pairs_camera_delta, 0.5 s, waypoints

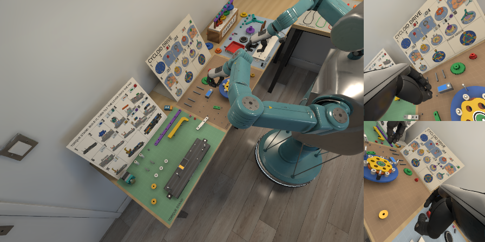R 414 -395 1058, 13 47 87, -95 -19 25, 10, tips 17 29 106, 17 65 108, 6 44 74. L 178 -194 975, 13 48 87, 96 15 -22, 3, tips 15 -38 124, 24 -56 126, 6 -56 125. Base. Camera 916, -13 -47 -87

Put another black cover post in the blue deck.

R: position x=+0 y=+0 z=-1 rotation rx=+0.0 ry=-0.1 rz=+0.0 grip=+1 thumb thumb_x=+0 thumb_y=+0 thumb_z=+0 index index_x=+0 index_y=+0 index_z=+0 middle middle_x=+0 middle_y=+0 middle_z=+0 | L: position x=+42 y=-61 z=+36 rotation rx=+0.2 ry=+0.0 rz=+0.0 grip=-3 thumb thumb_x=+1 thumb_y=-7 thumb_z=-2 index index_x=-1 index_y=+4 index_z=-1 middle middle_x=+0 middle_y=+3 middle_z=-2
